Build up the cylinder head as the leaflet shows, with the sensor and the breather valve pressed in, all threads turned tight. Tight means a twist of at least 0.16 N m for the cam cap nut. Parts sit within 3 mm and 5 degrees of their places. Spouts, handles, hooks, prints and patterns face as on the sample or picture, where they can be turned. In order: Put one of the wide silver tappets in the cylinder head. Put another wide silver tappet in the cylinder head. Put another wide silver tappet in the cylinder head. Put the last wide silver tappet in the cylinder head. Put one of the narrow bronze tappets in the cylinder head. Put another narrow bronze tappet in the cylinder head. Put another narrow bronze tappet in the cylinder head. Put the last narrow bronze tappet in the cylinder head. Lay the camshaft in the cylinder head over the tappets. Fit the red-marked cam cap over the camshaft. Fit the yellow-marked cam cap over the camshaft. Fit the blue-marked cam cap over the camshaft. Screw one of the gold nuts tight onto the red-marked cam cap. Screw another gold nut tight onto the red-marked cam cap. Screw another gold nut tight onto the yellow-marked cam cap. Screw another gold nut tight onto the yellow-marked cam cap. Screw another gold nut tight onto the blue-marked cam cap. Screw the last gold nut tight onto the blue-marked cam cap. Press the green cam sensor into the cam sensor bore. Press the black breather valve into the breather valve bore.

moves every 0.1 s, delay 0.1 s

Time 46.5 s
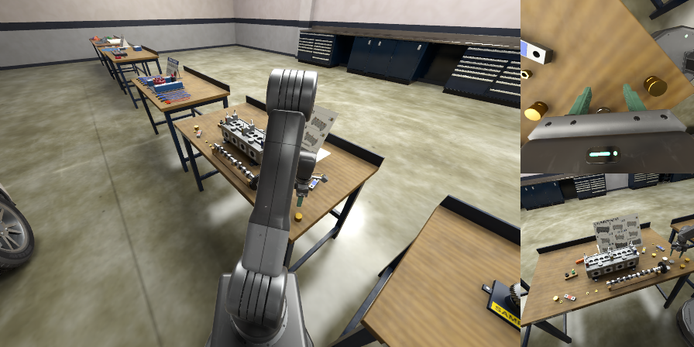C541 R545670396500600500488500401059e516535353

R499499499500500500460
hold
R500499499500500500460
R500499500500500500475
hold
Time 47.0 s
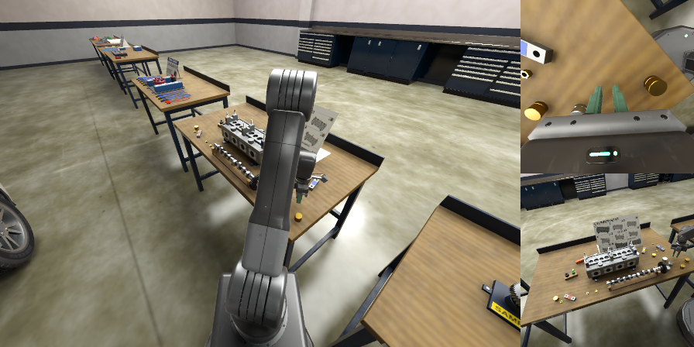C541 R545670396500600500488500401019e516535353

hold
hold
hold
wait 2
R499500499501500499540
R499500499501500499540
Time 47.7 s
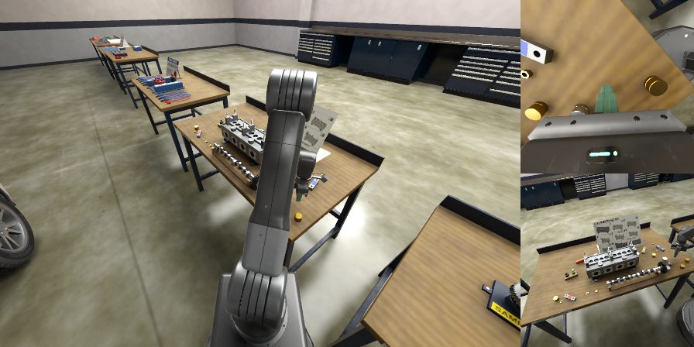C541 R545670396500600500488500401000e516535353

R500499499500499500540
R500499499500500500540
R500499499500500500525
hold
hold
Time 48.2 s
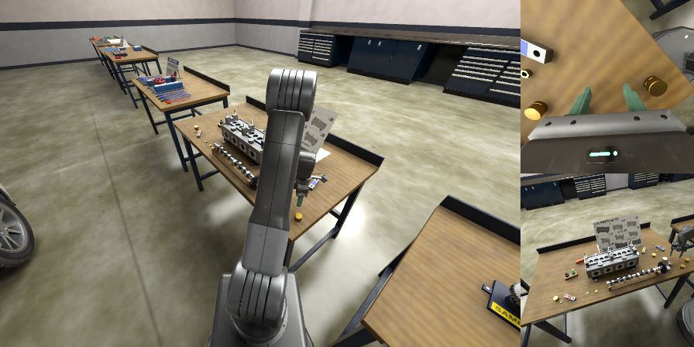C541 R545670396500600500489500401059e516535353

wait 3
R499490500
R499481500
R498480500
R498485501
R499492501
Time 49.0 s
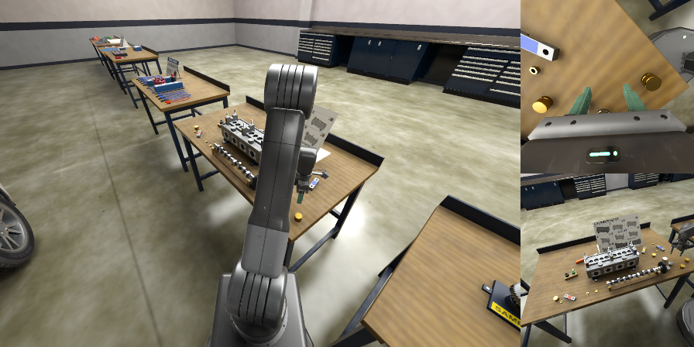C541 R545663396500600500489500401059e515531348

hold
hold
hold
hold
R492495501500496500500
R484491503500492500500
